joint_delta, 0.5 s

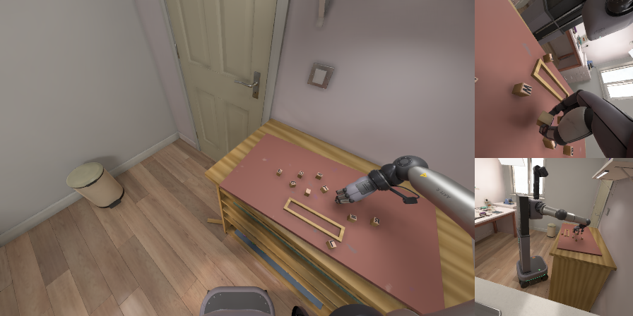R joints 129 82 36 84 138 81 48, 411 -362 907, 30 14 -94, -43 90 0, 8, tips 13 25 104, 13 54 105, 5 37 56, -8 35 50. Torso joints 760. Base. Head 0 48. Camera 129 -3 1432, 67 0 -74, 0 -100 0

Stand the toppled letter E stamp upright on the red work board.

R542677534577463407450492t501505499i501494499m500500500r500499500 B500500500
